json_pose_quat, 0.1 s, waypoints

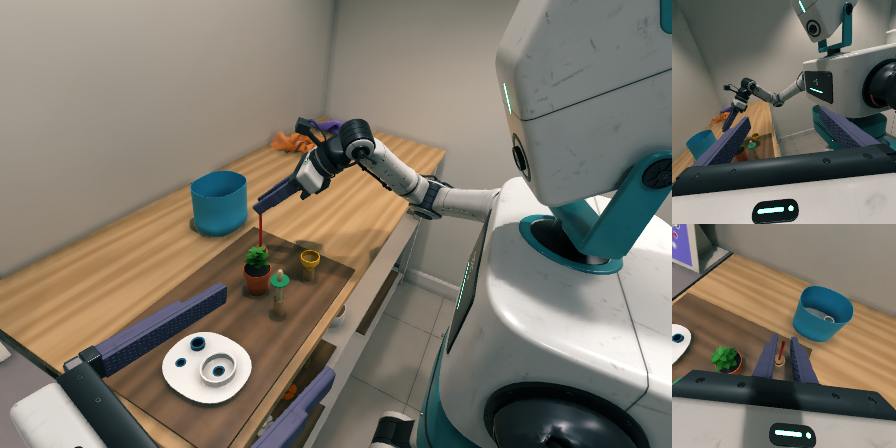R 579 -178 150, 68 21 -70, 29 -96 0, 24. L 312 212 302, -19 -98 -7, -98 20 -5, 128. Base. Camera 189 394 590, 29 -77 -57, -90 -42 12
{"right": {"position": [0.579, -0.178, 0.150], "rotation": [0.056, -0.913, -0.136, -0.381], "gripper": 0.024}, "left": {"position": [0.312, 0.212, 0.302], "rotation": [0.515, 0.449, -0.577, 0.447], "gripper": 0.128}, "base": [0.000, 0.000, 0.000]}

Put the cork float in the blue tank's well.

{"right": {"position": [0.586, -0.175, 0.130], "rotation": [0.057, -0.911, -0.138, -0.384]}}
